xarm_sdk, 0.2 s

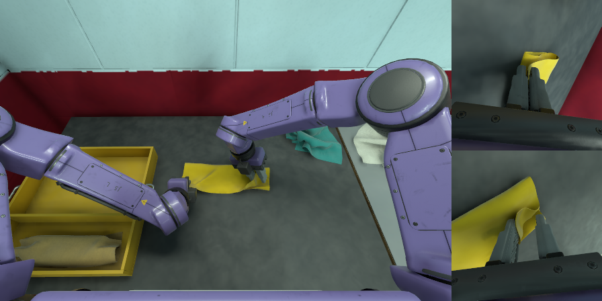R 445 -105 38, -15 -40 -90, -32 -85 43, 28. L 419 127 32, 68 0 -74, 74 0 68, 6. Base. Head 0 54. Camera 123 0 637, 58 0 -81, 0 -100 0
right.set_servo_cartesian([445.4, -104.8, 37.9, 154.5, 0.0, -20.4])
right.set_gripper_position(251)
left.set_servo_cartesian([419.4, 126.7, 31.8, 137.4, 0.1, 90.2])
left.set_gripper_position(55)
base.move(0.0, 0.0, 0.0)
head.move(0.0, 54.5)

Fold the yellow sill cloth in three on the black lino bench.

right.set_servo_cartesian([444.4, -105.9, 39.9, 155.5, -0.2, -20.4])
right.set_gripper_position(197)
left.set_servo_cartesian([419.2, 126.9, 32.1, 137.4, 0.1, 90.2])
left.set_gripper_position(17)
head.move(-0.2, 54.4)
